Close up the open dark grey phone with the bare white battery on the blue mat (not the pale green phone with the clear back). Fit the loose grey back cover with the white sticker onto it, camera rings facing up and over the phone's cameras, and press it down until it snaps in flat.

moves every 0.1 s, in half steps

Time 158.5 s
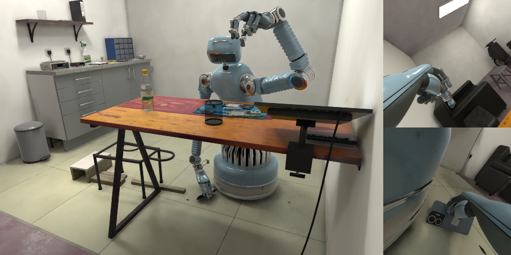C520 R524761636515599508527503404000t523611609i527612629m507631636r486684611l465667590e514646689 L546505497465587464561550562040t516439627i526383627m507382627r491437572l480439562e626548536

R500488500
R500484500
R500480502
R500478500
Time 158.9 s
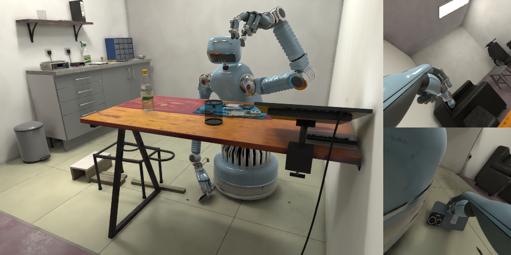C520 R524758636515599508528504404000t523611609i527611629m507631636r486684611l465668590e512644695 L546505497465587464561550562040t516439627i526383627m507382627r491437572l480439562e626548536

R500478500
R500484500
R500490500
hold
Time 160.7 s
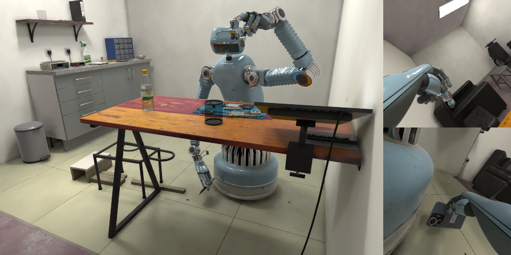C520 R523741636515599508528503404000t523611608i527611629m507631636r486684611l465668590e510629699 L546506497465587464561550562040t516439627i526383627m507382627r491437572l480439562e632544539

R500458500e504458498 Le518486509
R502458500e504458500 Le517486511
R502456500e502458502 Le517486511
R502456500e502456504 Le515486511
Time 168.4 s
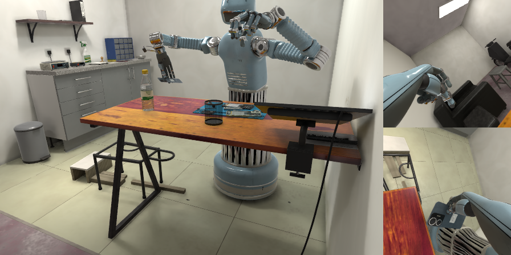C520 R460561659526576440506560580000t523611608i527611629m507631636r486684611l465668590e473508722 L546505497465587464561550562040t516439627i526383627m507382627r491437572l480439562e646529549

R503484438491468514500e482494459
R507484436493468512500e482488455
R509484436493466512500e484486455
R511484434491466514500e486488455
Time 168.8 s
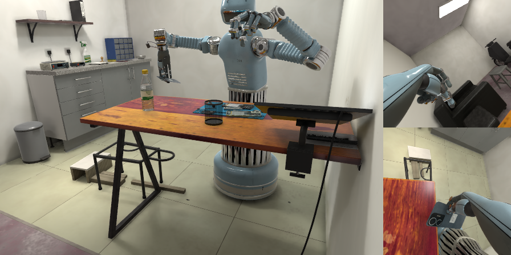C520 R461557644534576444478564573000t523611608i527611629m507631636r486684611l465668590e469506712 L546505497465587464561550562040t516439627i526383627m507382627r491437572l480439562e646529549

R513484433491468514500e486490451
R517486431493468512500e487494447
R521486431493466512500e491484447
R525486431493466514500e493484448
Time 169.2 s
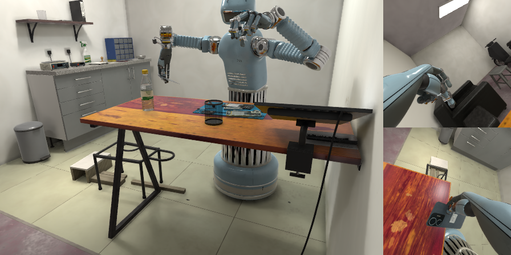C520 R464554630540576449457564563000t523611608i527611629m507631636r486684611l465668590e466503701 L546505497465587464561550562040t516439627i526383627m507382627r491437572l480439562e646529549

R529488429493468514500
R533490430493468512500
R537490430493468512500e499484442
R541490432493466512500e503476444
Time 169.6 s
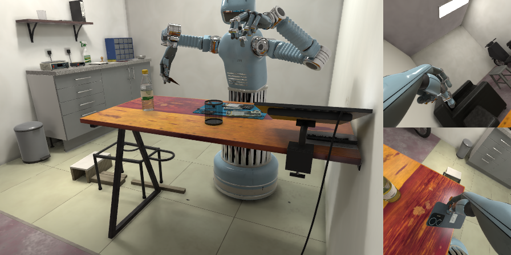C520 R472552613545579458434561544000t523611608i527611629m507631636r486684611l465668590e465501688 L546506497465587464561550562040t516439627i526383627m507382627r491437572l480439562e646529549

R547490432493466512500
R551492434493468512500
R553494436493468512500
R557496437495466512500
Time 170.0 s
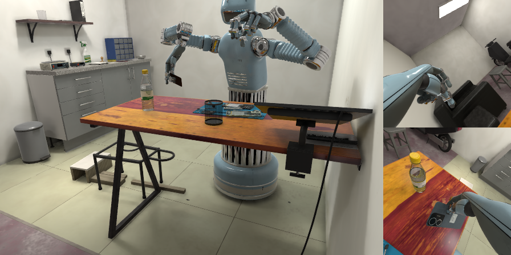C520 R482550600547582466421556526000t523611608i527611629m507631636r486684611l465668590e466500674 L546505497465587464561550562040t516439627i526383627m507382627r491437572l480439562e646529549

R563498439496466510500
R567498441496466510500
R569500445495466512500
R573502449495466512500
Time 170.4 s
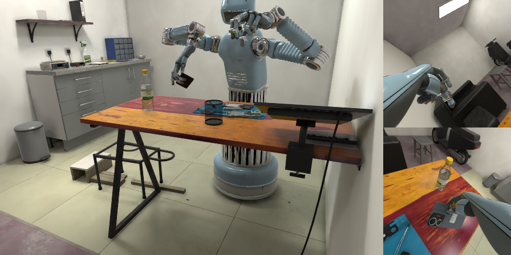C520 R498550586547585477412548500000t523611608i527611629m507631636r486684611l465668590e470500659 L546505497465587464561550562040t516439627i526383627m507382627r491437572l480439562e646529549

R576504454496466510500
R580506456496466510500
R584508460496466510500
R586510464496466510500
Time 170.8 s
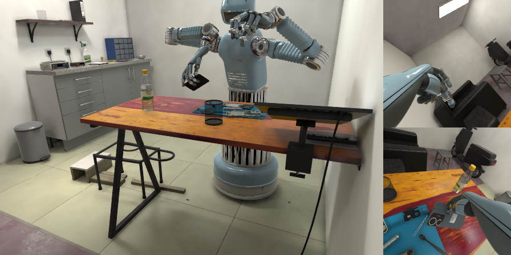C520 R515552576544589487412540475000t523611608i527611629m507631636r486684611l465668590e476500645 L546505497465587464561550562040t516439627i526383627m507382627r491437572l480439562e646529549

R588510470496466510500
R589514474496466508500
R591516478498466508500
R593518484498466508500
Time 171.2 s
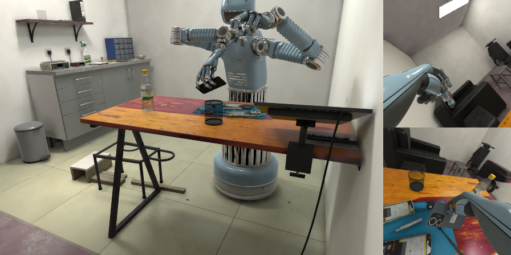C520 R532555571540591495418534455000t523611608i527611629m507631636r486684611l465668590e485500633 L546505497465587464561550562040t516439627i526383627m507382627r491437572l480439562e646529549

R595520489498466508500
R592522494498466508500
R584520500498468508500
R576520504498472506500
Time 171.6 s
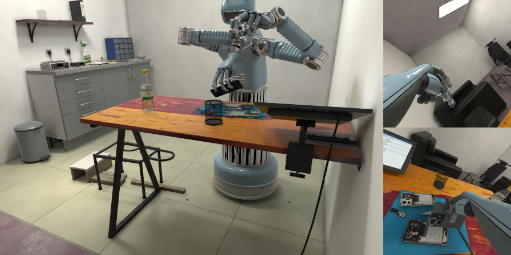C520 R554560569533594505432527432000t523611608i527611629m507631636r486684611l465668590e496500623 L546505497465587464561550562040t516439627i526383627m507382627r491437572l480439562e646529549

R562516505498478504500
R550514506500482504500
R538510506500486502500
R526508505500490500500
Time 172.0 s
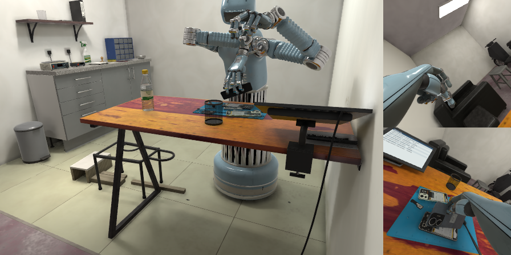C520 R565563570529595509441525423000t523611608i527611629m507631636r486684611l465668590e503501619 L546505497465587464561550562040t516439627i526383627m507382627r491437572l480439562e646529549

R512504503
R504500502
hold
hold
Rm500504497
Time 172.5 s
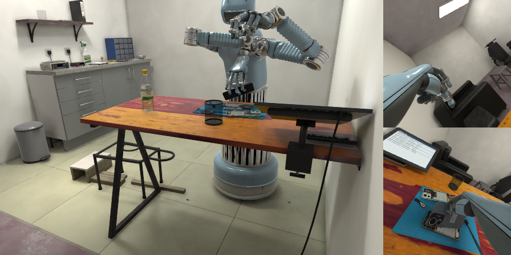C520 R567564571529595509443525422000t523611608i527611629m507631636r486684611l465668590e504502618 L546505497465587464561550562040t516439627i526383627m507382627r491437572l480439562e646529549

Rm500496499
Rm500495499
Rm500493500
R500500500t501502499m500495499
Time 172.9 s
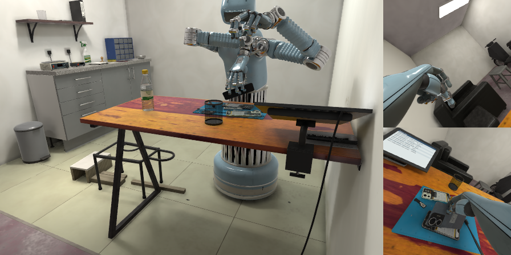C520 R567564571529595509443525422000t523611609i527611629m507627634r486684611l465668590e504502618 L546505497465587464561550562040t516439627i526383627m507382627r491437572l480439562e646529549

Rm500495499
Rm500495499
hold
hold
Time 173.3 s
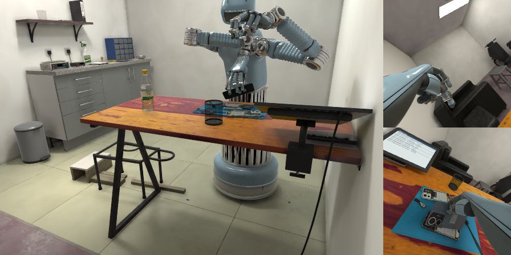C520 R567564571529595509443525422000t523611609i527611629m507622633r486684611l465668590e504502618 L546505497465587464561550562040t516439627i526383627m507382627r491437572l480439562e646529549

Rm500498498
Rt500502498m500491499
hold
Rm500494500
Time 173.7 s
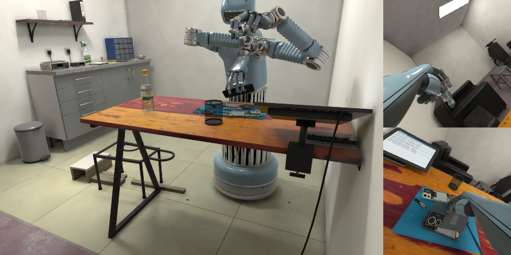C520 R567564571529595509443525422000t523611609i527610629m507617632r486684611l465668590e504502618 L546505497465587464561550562040t516439627i526383627m507382627r491437572l480439562e646529549

Rm500498500
Rm500499500
hold
hold
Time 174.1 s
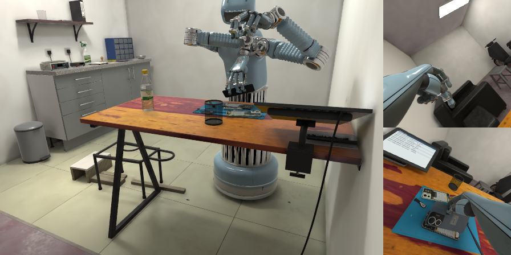C520 R567564571529595509443525422000t523611609i527610629m507617632r486684611l465668590e504502618 L546505497465587464561550562040t516439627i526383627m507382627r491437572l480439562e646529549

hold
Rm500491499
hold
Rm500493499
Rm500496499
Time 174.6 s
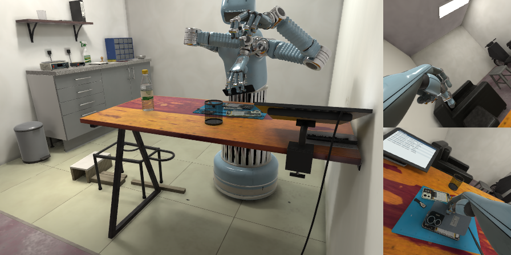C520 R567564571529595509443525422000t523610609i527610629m507613632r486684611l465668590e504502618 L546505497465587464561550562040t516439627i526383627m507382627r491437572l480439562e646529549

Rm500497499
hold
hold
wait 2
Rm500492498
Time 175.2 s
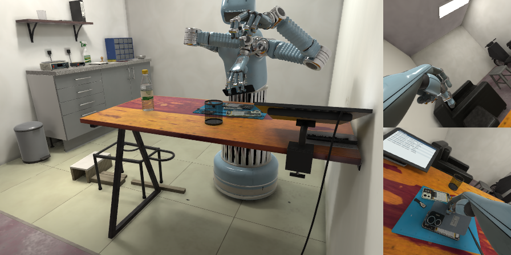C520 R567564571529595509443525422000t523610609i527610629m507614631r486684611l465668590e504502618 L546505497465587464561550562040t516439627i526383627m507382627r491437572l480439562e646529549

hold
hold
hold
Ri499495499
